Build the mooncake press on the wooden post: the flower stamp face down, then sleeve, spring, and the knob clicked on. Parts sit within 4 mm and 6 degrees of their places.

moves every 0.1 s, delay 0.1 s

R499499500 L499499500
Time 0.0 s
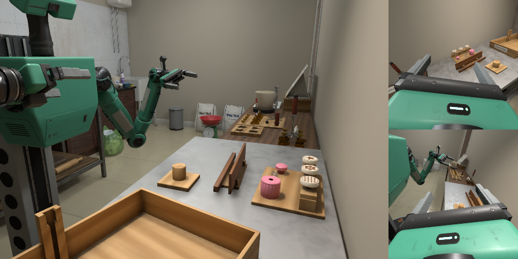C516 R426517413546507588582459461110e366599367 L492529551569507428432538438110e418609603

B502505500
B506517500
B511532500
R502499506 B515544501
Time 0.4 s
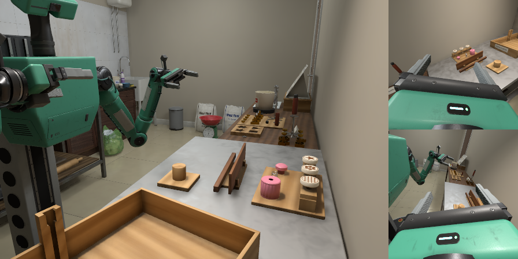C516 R428517415546507588582459460110e368599369 L494528553569508428432539438110e420609606

B516547501
L499500502 B514541501
B510528500
hold
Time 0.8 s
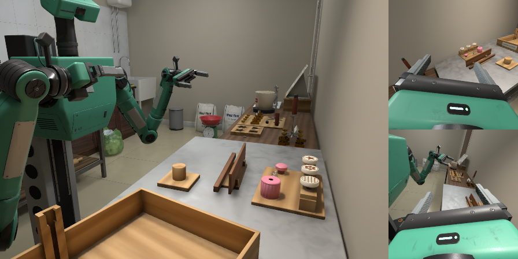C516 R441517434546508589582459461110e379599385 L507530571569507428432538438110e431609621

hold
hold
hold
hold
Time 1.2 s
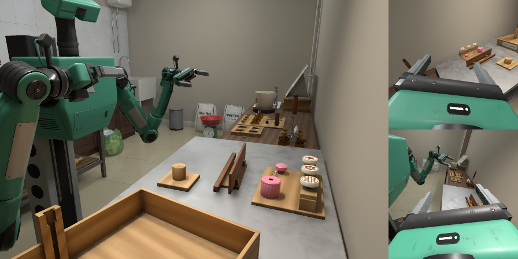C516 R441517433546507589582459460110e381599388 L506529570569507428432539438110e433609624

hold
hold
hold
R496493500500498501500 L496492498501502498500
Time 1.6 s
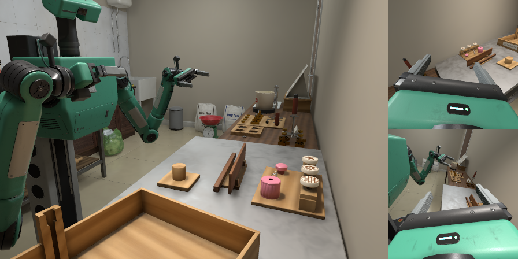C516 R441517434546507589582459461110e381599388 L507529571569507428432538438110e433609624

R492484501500495502500 L492483495503506496500
R486470502500491504500 L485470490506511493500
R481459502502487507500 L478459486508515490500
R480450502506484511500 L472452483508519488500
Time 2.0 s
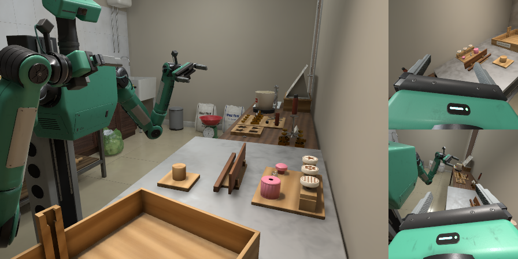C516 R437508434537509593588463469110e384593382 L503520568561507421429547448110e438604628

R483447502511482515500 L468451482507522489500
R492449501517483519500 L463453483505525490500
R503453500520485522500 L457457483502527492500e537464504
R515460498522489523500 L453460483498530495500e537472493
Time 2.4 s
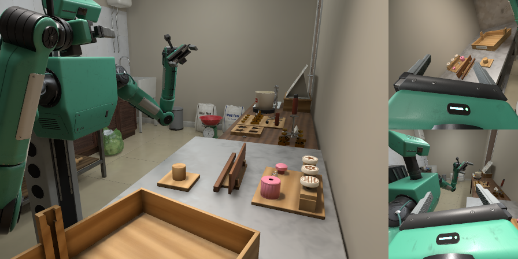C516 R432487435513496599599490487110e394577373 L489500561534507406425562478110e454586637

R526465497523494524500 L452461484495533499500e537476485
R538472495524498525500 L454463486492534503500
R547477495525502525500 L458463488490534507500
R554484494524506523500 L465463489489532512500
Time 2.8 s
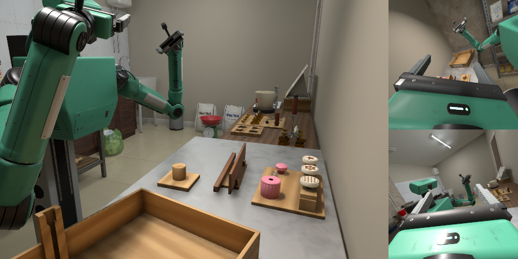C516 R445473433511467594596527498110e400575374 L469485555487499401421561509110e469575632

R558490493523509520500 L472463489488530516500
R559498492521512517500 L480462487488527520500
R559505492518514515500 L488461484488525523500
R558512492516516513500 L495460480488521525500
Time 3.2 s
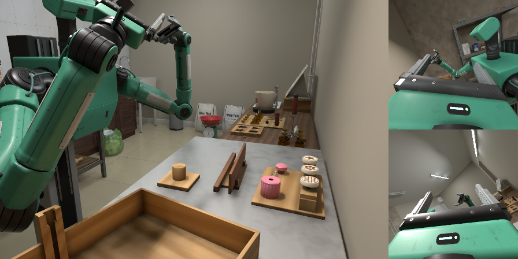C516 R467470430531447579587550500110e401577375 L460471551454479414418547533110e482572616

R557516492515516511500 L502461475488518528500
R555517495514515509500 L510464469488514530500
R555516500514514507500 L517469463488510532500
R555512507514512504500 L524479457489505533500
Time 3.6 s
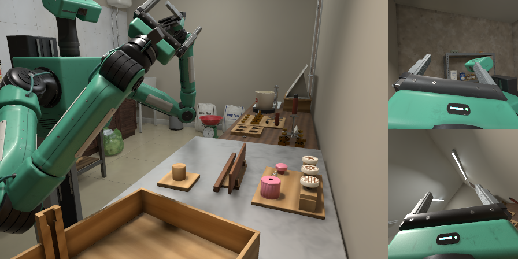C516 R494476425557437553576565496110e401578376 L461453538449443436416516552110e488573600

R553508514513511503460 L529490453490501533500
R552504521512510502460 L531505453492497530500
R549501525510510502460 L529519455494493527500
R548499529506510502500 L527530459497491523500
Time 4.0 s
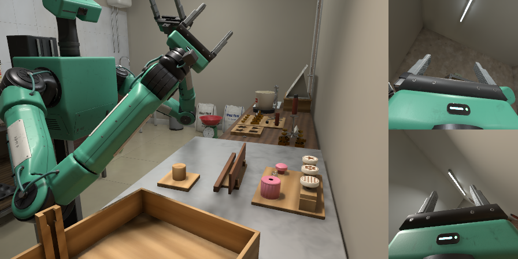C516 R517479430565431532573568498072e415579384 L472451518480419445417484553110e489574595

R548498529503512503500 L525537462499489520500
R550499524498516504500 L523542464503486518500
R552503519494520506500 L522546465506485516500
R551514511490523509500 L520547467510484515500
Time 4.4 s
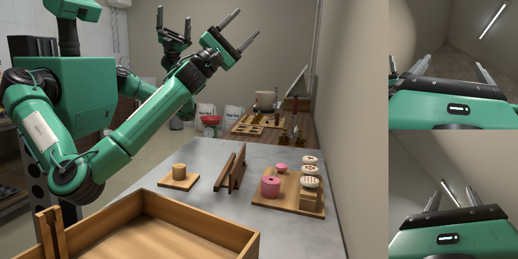C516 R538478440573434517569571485064e431570392 L483467501514419443417460538110e489571602

R548526505488525512500 L518548467512484514500
R542538501487524514500 L516550467517483512500
R536546501487520516500 L514551467520484512500
R531551500486518518500 L511551468524485511500
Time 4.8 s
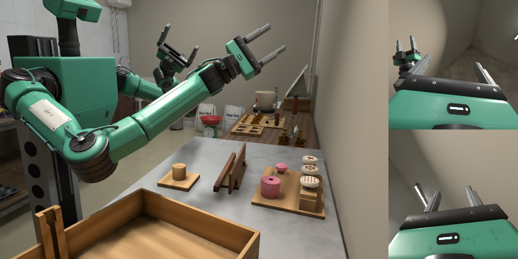C516 R558491441586449499545577454064e440556393 L490488487542436435421440508110e491566602

R528552500485517519500 L508553468528487510500
R525553499484515521500e510481506 L504552471531489509500e515468485
R523554498482513523500e510479506 L501552474533491508500e515465482
R520555496481511525500e509479506 L498549477535494507500
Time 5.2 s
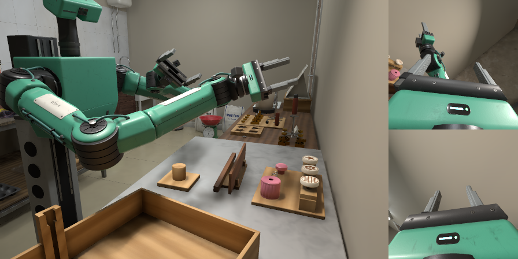C516 R571514440596475486509572431064e444549395 L493511474561473426431435467110e496556596

R517557496481508526500e510479508 L496548480535496506500
R514556497480505527500e510479509 L493545484535498506500
R512557497480502529500 L492544487536500506500
R508556497481498529500 L491540491535502505500
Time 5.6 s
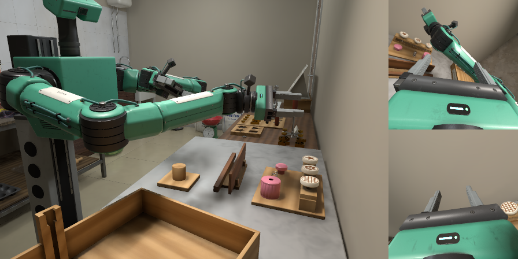C516 R577535438598503478479550416064e448540398 L492529467566511425437453438110e501541586

R505555496482496528500 L489538494534504506500
R502553496483493527500 L487535497533505507500
R500549497485491525500 L487531500531505506500
R498536498489492519500 L489522501523505505500
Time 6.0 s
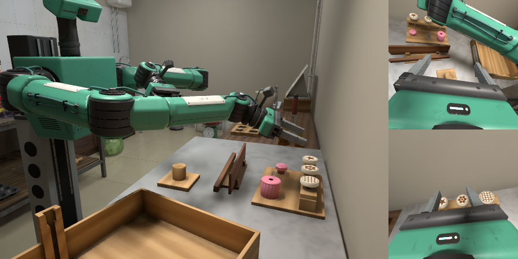C516 R581562436589541478471512405064e451533402 L488547464559554440435488425110e503528576

R498523499494494512500 L492513501515504504500
R498510500497497506500 L495506501
L498501501502500501500
L499500501
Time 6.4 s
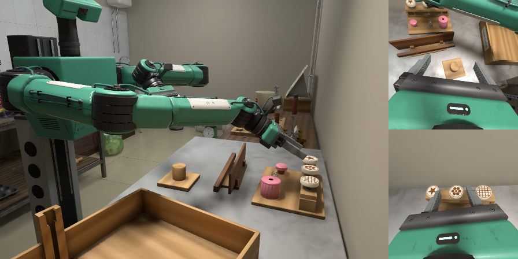C516 R580571435583553481477500403064e453531404 L485553464555567449432500427110e503523571

R499499500
R499499500
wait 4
R498498501 L498498501
hold
hold
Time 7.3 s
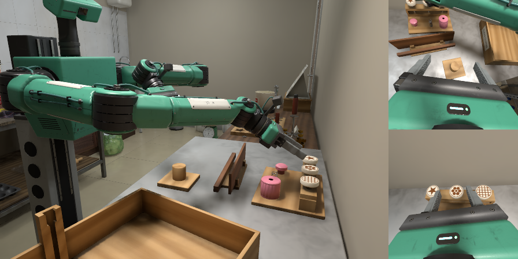C516 R580571435583553481477500403064e453531404 L485553464554567450432500427110e503523571

hold
R503502499
R507507497
R512515495
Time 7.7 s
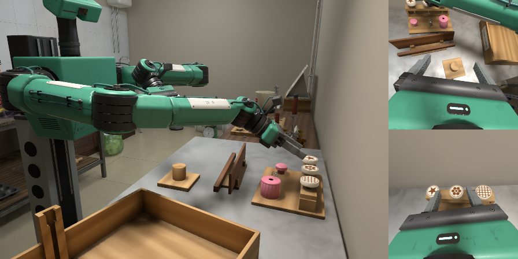C516 R581571435583553481477500403064e453532405 L485553464554567450432500427110e503523571

R514521494
R513523495
R510520497
R506517498
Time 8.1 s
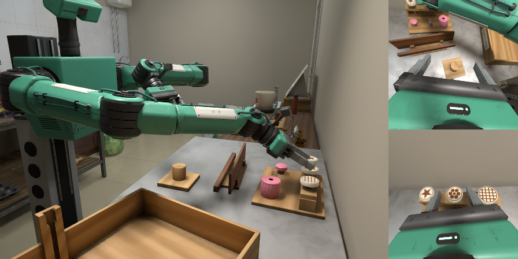C516 R586579433583553481477500403064e456536410 L485553464554567450432500427110e503523571

R503512499
R501506500
hold
hold
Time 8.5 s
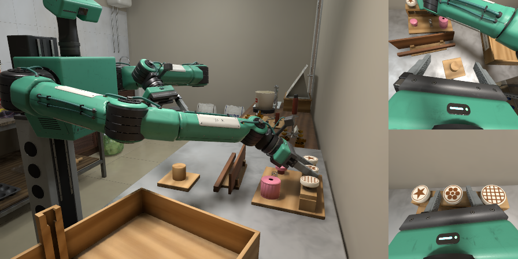C516 R589585432583553481477500403064e457540413 L485553464554567450432500427110e503523571

hold
R498499500500500500477
hold
hold
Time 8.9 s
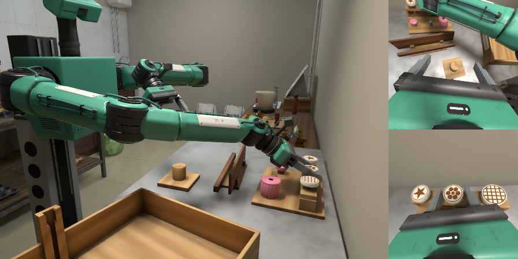C516 R589585432583553481477500403047e457540413 L485553464554567449432500427110e503523571

hold
hold
R499499500500500500495
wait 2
R499492501 L501499501499499501460
R499483501 L503498501497497503460
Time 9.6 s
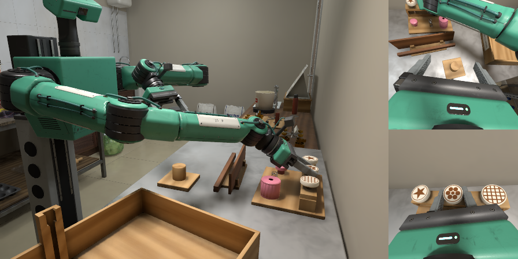C516 R589585432583553481477500403046e457540413 L485553464554567450432500427110e503523571

R499470500 L505497502495495506460
R498462500 L506496503493493508466
R494458501502501500500 L508496504491491509500
R489462503505503501500 L509496504490490510500
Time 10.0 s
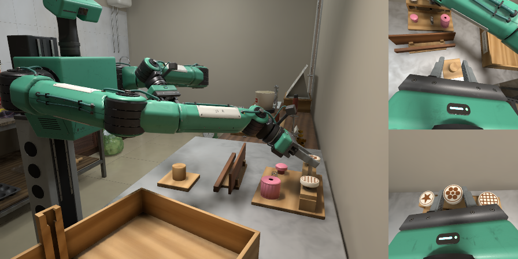C516 R589575432583553481477500403046e457534412 L487552465552568449438489422040e503526573

R481473505510505502500e494485487 L509495504490490511500
R474484508515506502500 L508496503490490511500
R471491508517507502500 L509496503490490511500
R471492508517507503500 L509496503490490511500
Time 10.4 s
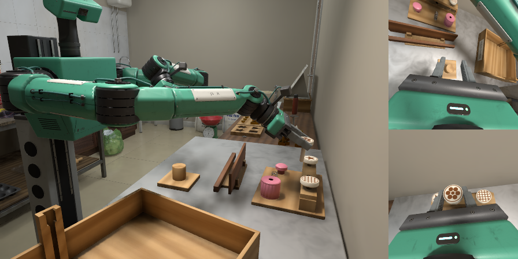C516 R582563434581557483471513405046e453528405 L491550466549569447453469417040e503531578

R471494508517507503500 L509496504490490511500
R472495508518507503500 L508496504490490511500
R473495508518507503500 L508495503490490510500
R473494508517507503500 L508496502490490510500
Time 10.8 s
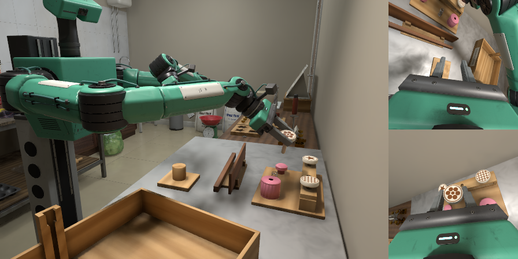C516 R570561438577563490461535415046e448529396 L496549468545569444473451417040e502536582

R473494508517507503500 L508496503490490511500
R474494509518507503500 L508496503490491511500
R474494509517507503500 L508495503490491511500
R474494508517507503500 L508495503490490511500
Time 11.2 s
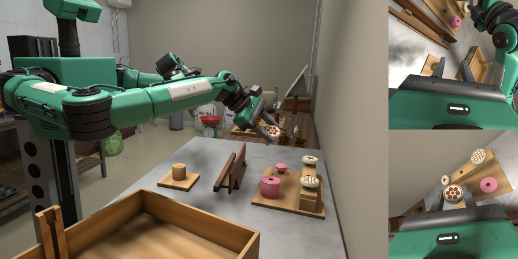C516 R559558442575567499451554431046e443532390 L499547468542568440494437423040e502542584

R474493508517507503500 L508496503490490511500
R474493508518507503500e488507488 L509496503490490511500
R475494509517507503500e489505489 L509495504490490510500
R475493509517507502500 L509495504490490510500
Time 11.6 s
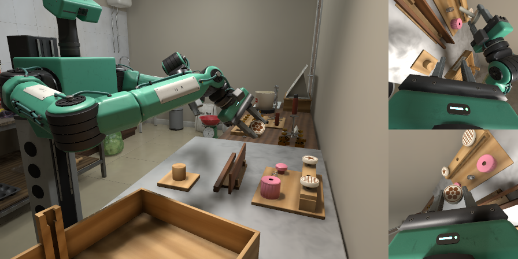C516 R548556445573568508443567453046e437535384 L503546469540566437516427434040e500547587

R474493508517507502500 L509496503491490511500
R473492508517507503500 L509495503490490511500
R473493509517506503500 L508495503490490511500
R474493509517506503500 L509494504490490511500
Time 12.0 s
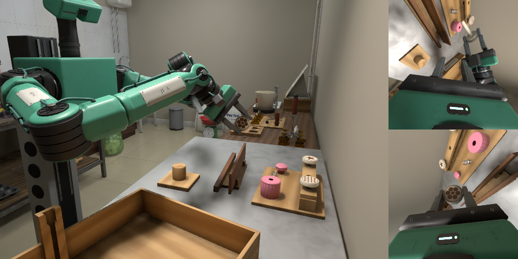C516 R539554449572567517438574474046e431538379 L507544470539564434535424446040e499551589

R473493509517507503500 L510495504490490511500
R472492509517507503500 L510495504490490510500
R473492509516506502500 L509495503491491510500
R475492508515506502500 L508495503492492509500
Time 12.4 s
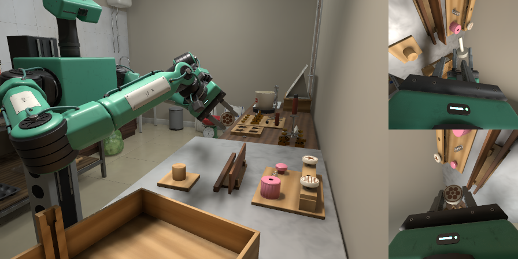C516 R526551453572564527433574503046e425542375 L512542472539561430557425466040e498556590

R481494507512504502500 L506496502494494507500
R487496504507503501500 L504498502496496504500
R493497503503501501500
R498499502501500500500
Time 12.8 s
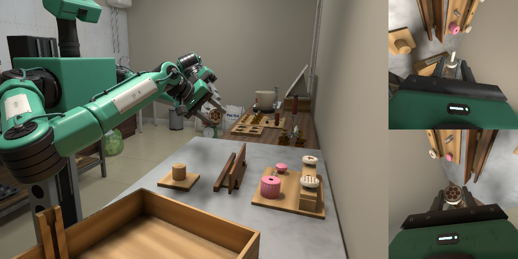C516 R518548456573560533433571520046e421546373 L515541473539559429567429478040e497559590

R500499501
hold
hold
hold
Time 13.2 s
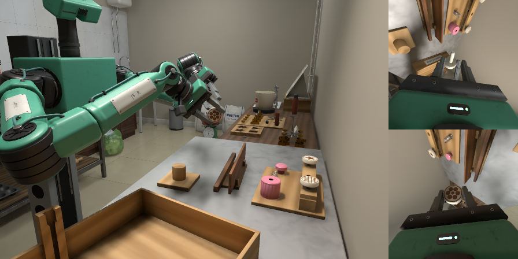C516 R518548456573560533433571521046e420546373 L516541473539558429567429479040e497559590

L501502498
L504507494
L507512489
L509515486
L508514488
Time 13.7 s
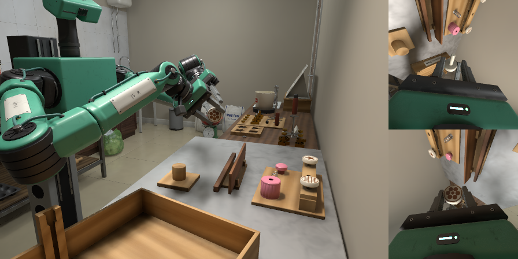C516 R518548456573560533433571521046e420546373 L517544470539558429567429479040e497560588

L506510491500499500500
L502504496
L500500499500500500500
L499499501
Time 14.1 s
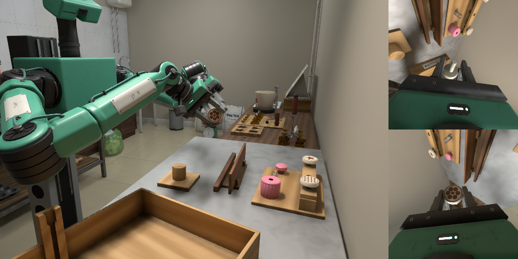C516 R518548456573560533433571521046e420546373 L520549466539559429568429479040e496562585

hold
hold
hold
L499499501500500500468
hold
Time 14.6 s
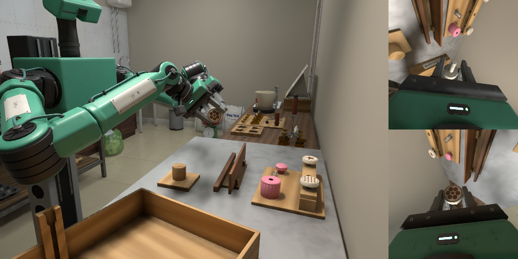C516 R518548456573560533433571521046e420546373 L520549466539559429568429479040e496562585

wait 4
L499499501500500500497
L499499501500500500497
L499499501500500500497
L499499501500500500497
L499499501500500500497
L499499501500500500497
L499499501500500500497
L499499501500500500497
L499499501500500500497
L499499501500500500497
R499499500500500500525 L499499500500500500497
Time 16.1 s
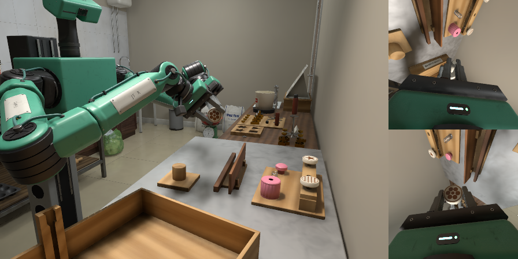C516 R518548456573560533433571521046e420546373 L520549466539559429568430479011e496562585

L499499500500500500497
hold
hold
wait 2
R497499498 L500499508500500499500
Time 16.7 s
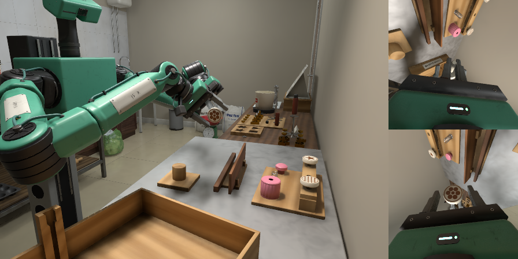C516 R518548456573560533433571521071e420546373 L520549466539559429568430479011e496562585

R496498495 L501499514501501498500
R493496489 L499501514504504495500
R491495484 L495503510507507491500
R488493476e479493487 L492504504509508488500
